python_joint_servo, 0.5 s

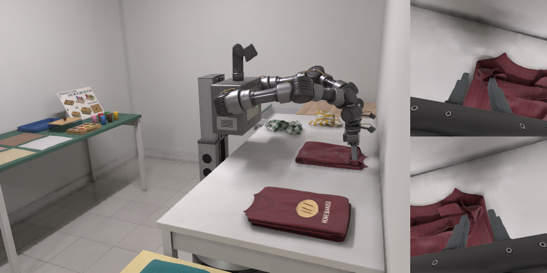R joints 105 3 -124 59 -63 23 -30, 680 -124 907, 14 0 -99, -1 -100 0, 36. L joints 105 1 -125 57 -63 24 -30, 682 113 907, 14 0 -99, 0 -100 0, 36. Torso joints 676. Base. Camera 707 -1820 1495, -42 86 -28, 91 42 -5
right.servo_j([1.831, 0.048, -2.173, 1.033, -1.102, 0.399, -0.519])
right.gripper.move(0.036)
left.servo_j([1.824, 0.018, -2.175, 0.996, -1.106, 0.415, -0.529])
left.gripper.move(0.036)
torso.move(0.676)
base.move(0.000, 0.000, 0.000)

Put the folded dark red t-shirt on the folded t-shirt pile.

right.servo_j([1.832, 0.050, -2.169, 1.040, -1.103, 0.396, -0.515])
left.servo_j([1.827, 0.023, -2.171, 1.009, -1.108, 0.409, -0.525])
